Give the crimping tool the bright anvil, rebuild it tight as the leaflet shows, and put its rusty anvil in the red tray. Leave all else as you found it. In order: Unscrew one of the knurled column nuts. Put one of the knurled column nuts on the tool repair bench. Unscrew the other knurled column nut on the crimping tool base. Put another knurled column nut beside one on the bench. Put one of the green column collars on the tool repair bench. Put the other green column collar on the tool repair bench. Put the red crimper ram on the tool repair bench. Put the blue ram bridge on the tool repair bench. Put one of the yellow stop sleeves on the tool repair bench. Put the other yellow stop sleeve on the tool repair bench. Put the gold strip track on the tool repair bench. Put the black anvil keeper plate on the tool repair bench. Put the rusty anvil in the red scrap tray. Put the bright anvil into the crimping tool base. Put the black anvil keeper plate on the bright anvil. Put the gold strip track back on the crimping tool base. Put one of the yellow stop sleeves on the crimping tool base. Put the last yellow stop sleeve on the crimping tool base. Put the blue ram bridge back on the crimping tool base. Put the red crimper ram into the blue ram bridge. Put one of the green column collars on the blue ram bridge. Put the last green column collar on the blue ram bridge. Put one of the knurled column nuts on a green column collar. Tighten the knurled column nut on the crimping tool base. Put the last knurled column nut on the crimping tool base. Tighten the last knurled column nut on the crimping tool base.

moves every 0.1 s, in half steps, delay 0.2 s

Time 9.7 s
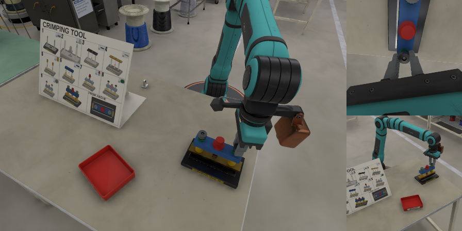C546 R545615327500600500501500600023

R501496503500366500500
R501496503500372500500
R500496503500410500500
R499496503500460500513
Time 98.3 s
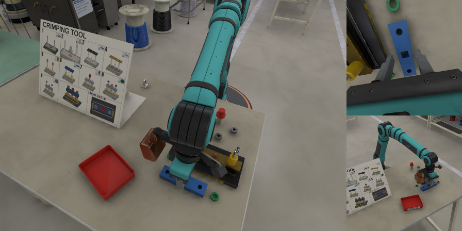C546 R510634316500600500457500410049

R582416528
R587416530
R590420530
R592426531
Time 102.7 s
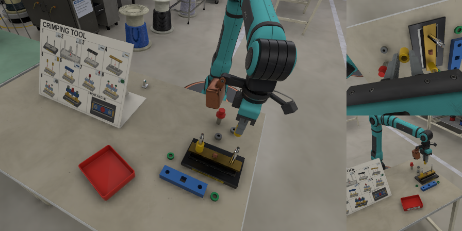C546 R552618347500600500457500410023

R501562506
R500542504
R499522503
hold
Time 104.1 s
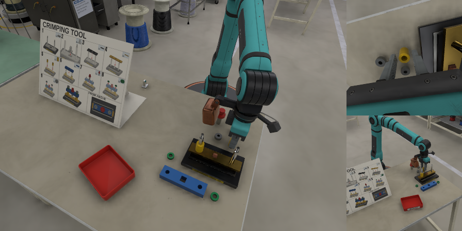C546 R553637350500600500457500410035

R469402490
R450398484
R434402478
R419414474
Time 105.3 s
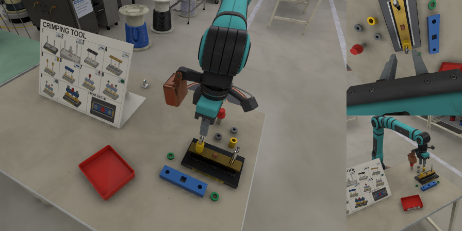C546 R523607339501600500457500410035

hold
hold
R498528501
R498556501
R500582500
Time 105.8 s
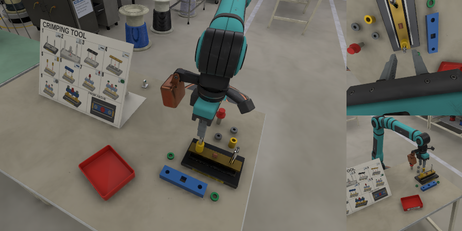C546 R522608339500600500457500410035

R501584502
R502572504
R500552504
R499528503
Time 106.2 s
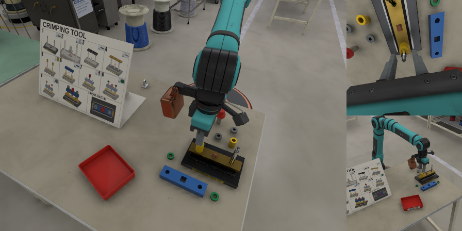C546 R522619338500600500457500410035

hold
hold
R501498502
hold
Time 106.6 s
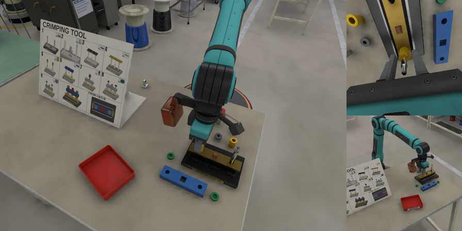C546 R522627339500600500457500410035

hold
hold
R499498503500500500465
hold
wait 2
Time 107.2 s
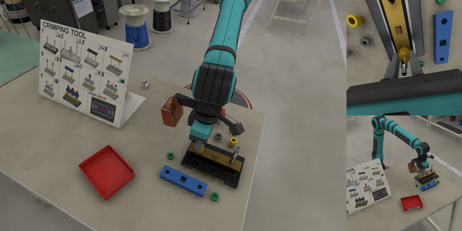C546 R522627339500600500457500410023

R501486502
R501464502
R501438502
R499416503
R499404503
R499400503
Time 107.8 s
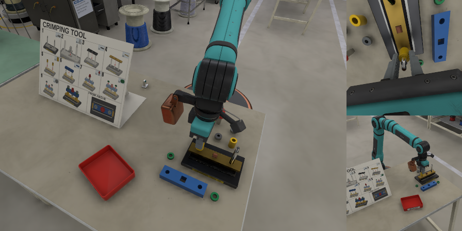C546 R522622339500600500457500410023

R494410507
R483428515
R465466528
R445512539
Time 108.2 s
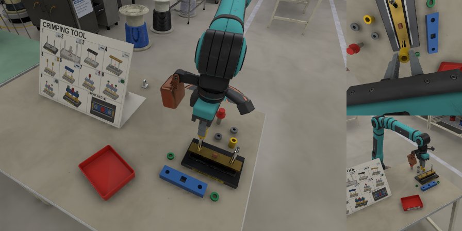C546 R522607339500600500457500410023

R436558546
R435588546
R447606538
R459614530
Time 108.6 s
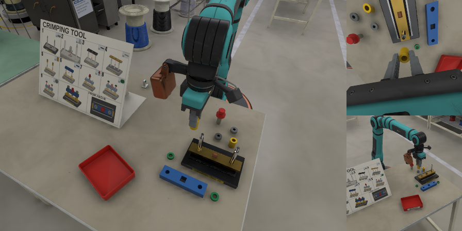C546 R514606344501600500457500410023

R473610522
R483598515
R493578508
R500556504
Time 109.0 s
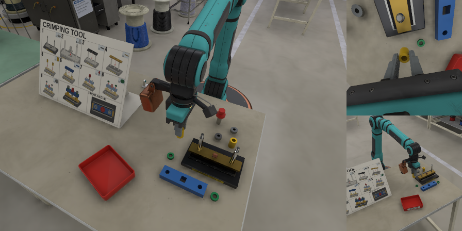C546 R506625349501600500457500410023

R501534502
hold
hold
hold
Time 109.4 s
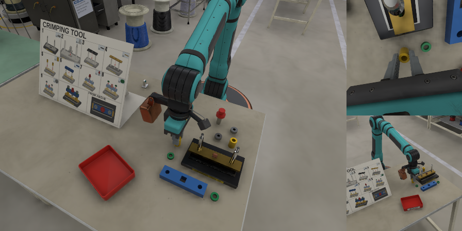C546 R505637350500600500457500410023

R501500502500500500512
hold
hold
hold
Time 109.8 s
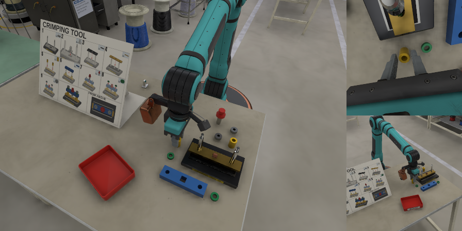C546 R505637350500600500457500410035

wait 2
R501474502498500501511
R504448500
R511412495
R523392489
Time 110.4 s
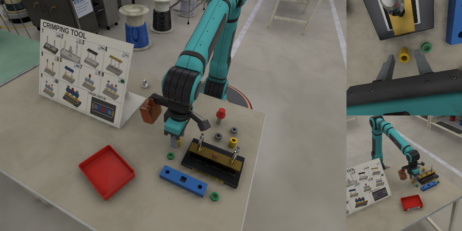C546 R505636350500600500457500410046

R538384478
R554388470
R572402459
R587420450
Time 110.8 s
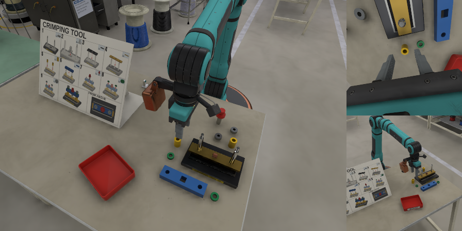C546 R510619348500600499457499410046

R596446446
R597470443
R582498452
R562514466
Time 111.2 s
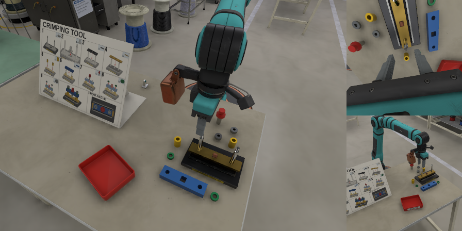C546 R524606339499600500457499410046

R532516483
R513508494
hold
hold
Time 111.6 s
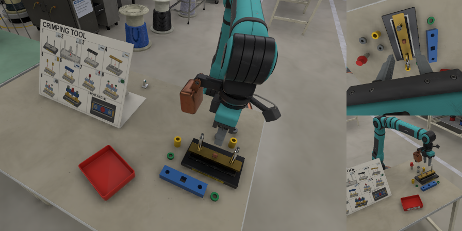C546 R534608333500600500457500410046

R501524502
R499552503
R499586503
R499598503
R502598504
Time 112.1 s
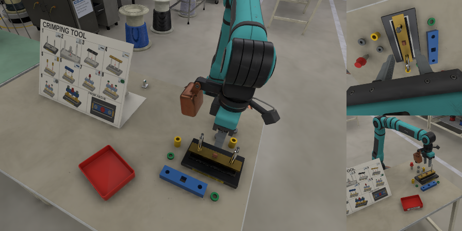C546 R534611333500600499457499410046

R502584504
R502564504
R499544503
R499524503
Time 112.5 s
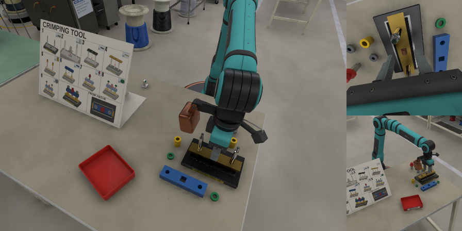C546 R534628333500600500457500410046

hold
hold
hold
R499496503500500500460
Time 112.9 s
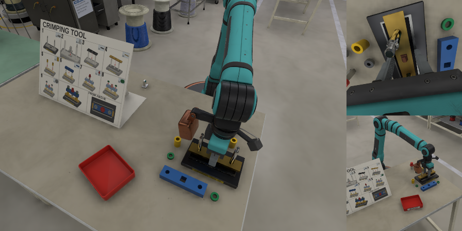C546 R534634333500600500457500410046

R499496503500500500460
R499496503500500500460
R501496502500500500490
R501492502500500500490
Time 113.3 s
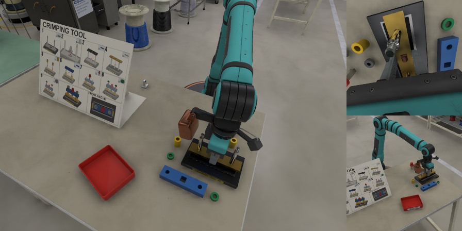C546 R534634333500600500457500410034

R501472502500500500490
R499446503
R499416503
R499398503
R499388503
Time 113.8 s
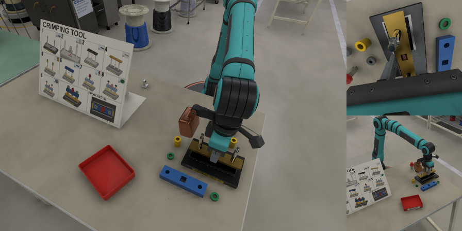C546 R534630333500600500457500410034

R497392499
R487412482
R475442461
R458484429
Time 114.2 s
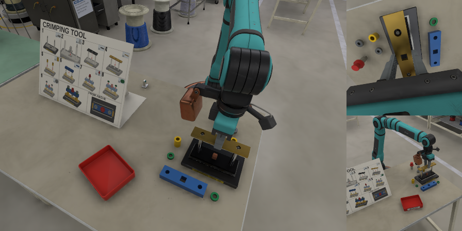C546 R534612333500600500457500410034

R446516408
R438542397
R437556395
R440566400
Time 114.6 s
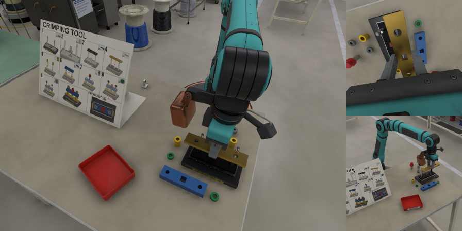C546 R527610321500600500457500410034

R444576405
R448584414
R453590425
R465590444
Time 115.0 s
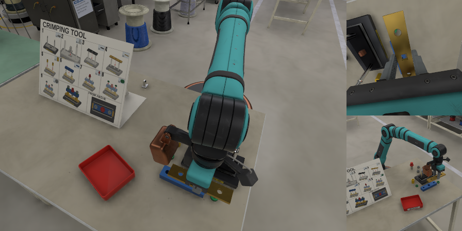C546 R517622303500600500457500410034

R476584463
R490566483
R496546495
R501520502
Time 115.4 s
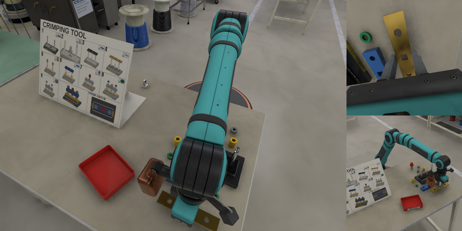C546 R511638293500600500457500410034

hold
hold
R499496503
hold
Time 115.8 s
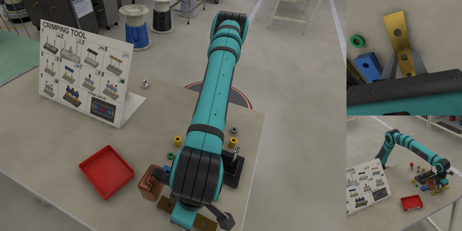C546 R511642293500600500457500410034

hold
hold
R499498503500500500512
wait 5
R501482502
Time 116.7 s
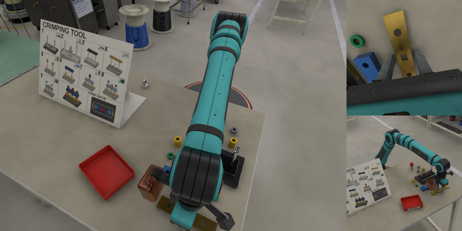C546 R511642293500600500457500410046

R499464503
R499440503
R501424506499500498514
R509414520
R521412539
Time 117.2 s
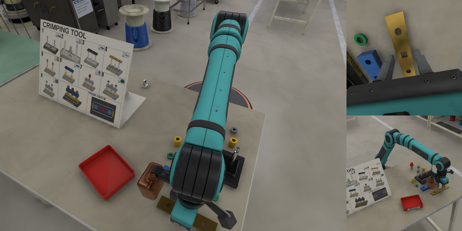C546 R511638293500600500457500410046

R534414562
R544422579
R549430590
R553436597
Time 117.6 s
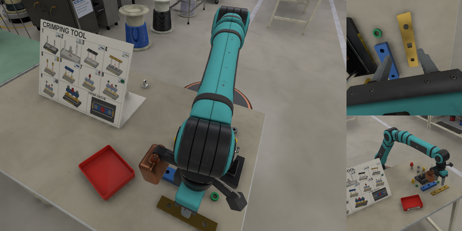C546 R513624298501600500457500410060

R553442599
R556448600
R556456600
R555466596
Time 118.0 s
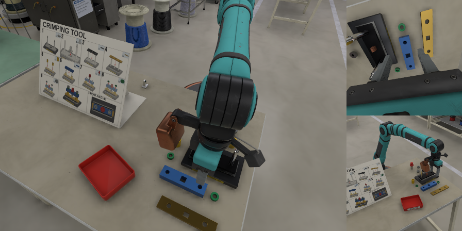C546 R522613313501600499457500410060

R545482581
R533496560
R516502534
R508502516
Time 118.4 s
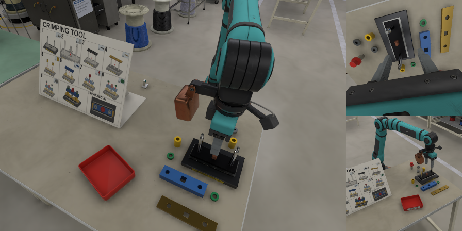C546 R532607329500600499457499410060

hold
hold
hold
R499524503
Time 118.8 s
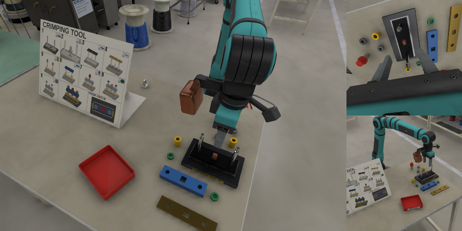C546 R534608333501600500457500410060

R499556503
R499592503
R501608502
R501606502
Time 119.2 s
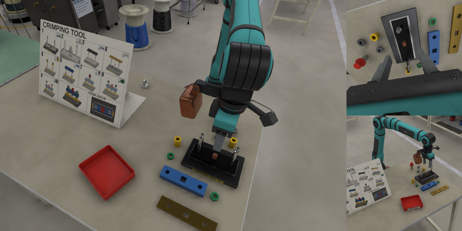C546 R534613333501600500457500410060

R501592502
R499570503
R499548503
R499526503
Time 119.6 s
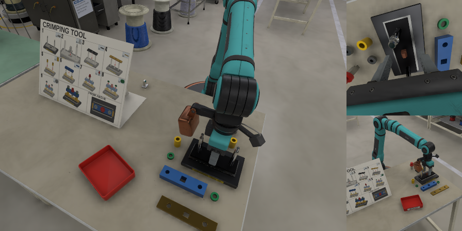C546 R534631333501600500457500410060

hold
hold
hold
R499496503500500500460
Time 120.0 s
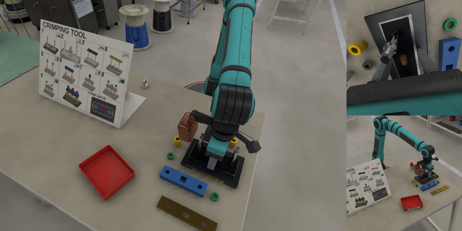C546 R534636333501600500457500410060

R499496503500500500460
R499498503500500500460
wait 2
R501496502500500500460
R501496502500500500490
R501496502500500500490
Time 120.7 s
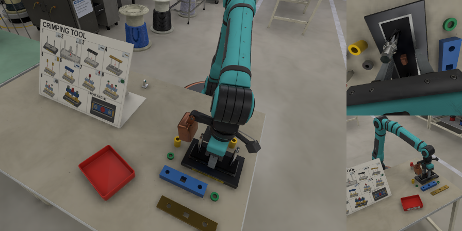C546 R534636333501600500457500410048

R499494503500500500490
R499478503
R499458503
R499432503
R499418503
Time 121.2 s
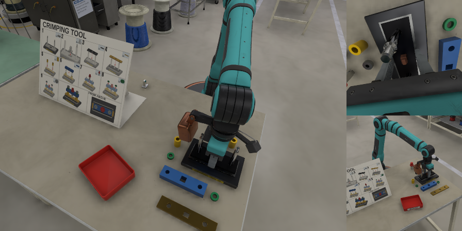C546 R534635333501600500457500410048

R499408503
R499406503
R499406503
R498410505
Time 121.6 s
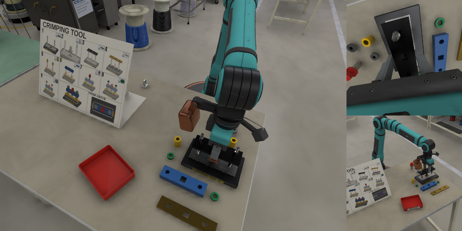C546 R534622333501600500457500410048

R492414520
R480424543
R464456574
R450494601
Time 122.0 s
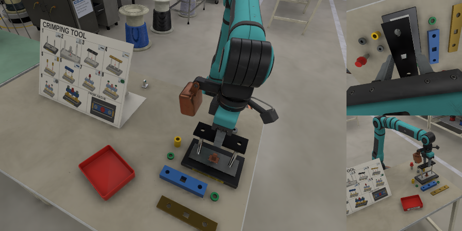C546 R533608334501600500457500410048

R445534612
R445558612
R449576602
R453590593
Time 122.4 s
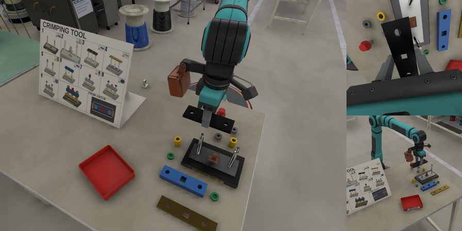C546 R525608350501600499457500410048

R461600581
R468606568
R478602548
R488592530
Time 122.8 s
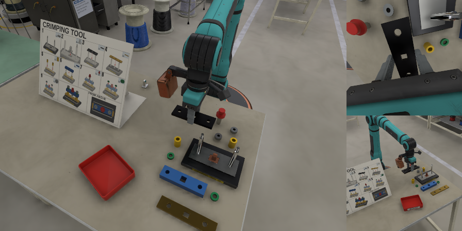C546 R517624365501600500457500410048

R496570515
R499548507
R501522502
R501506502
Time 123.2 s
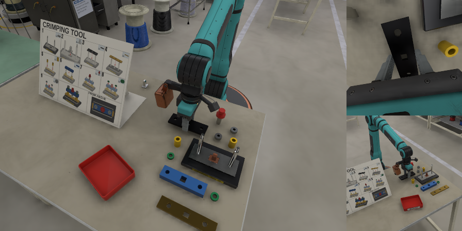C546 R515640370501600500457500410048

hold
hold
R501498502500500500512
hold
hold
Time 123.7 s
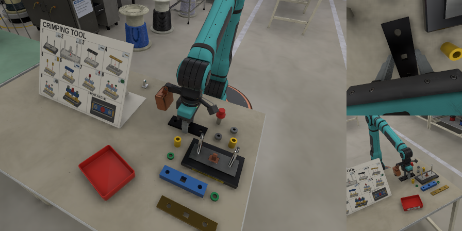C546 R515642370501600500457500410048

hold
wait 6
R501484502
R502464499
R505430496
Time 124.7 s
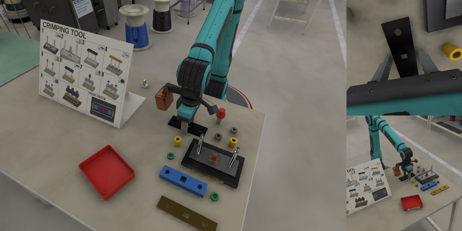C546 R515642370501600500457500410060

R506402490
R514382473
R522378458500500500468
R532388436
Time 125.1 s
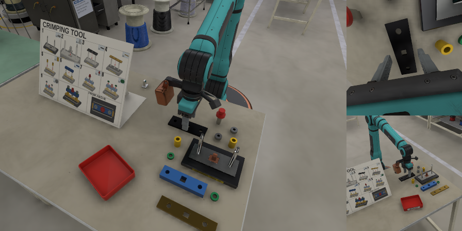C546 R516633370501600500457500410060

R540402421
R548420404500500500500
R554438395
R558458388
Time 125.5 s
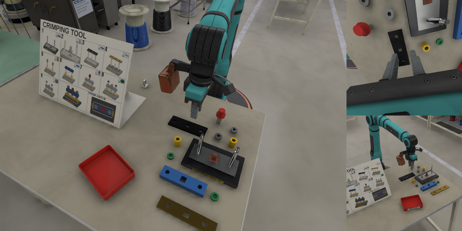C546 R520614360500600500457500410028

R559478390
R547500409
R534514433
R519516465
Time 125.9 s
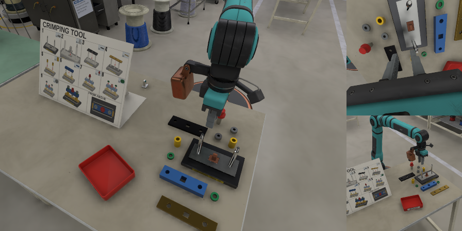C546 R529605342500600500457500410028

R508508485
hold
hold
hold
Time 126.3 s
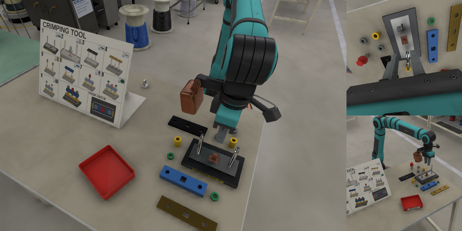C546 R534608333500600500457500410028

hold
hold
hold
R497496504
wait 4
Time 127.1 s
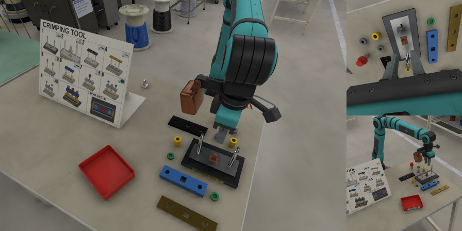C546 R534608333500600500457500410028

R501524502
R501552502
R501586502
R499600503
R500598504
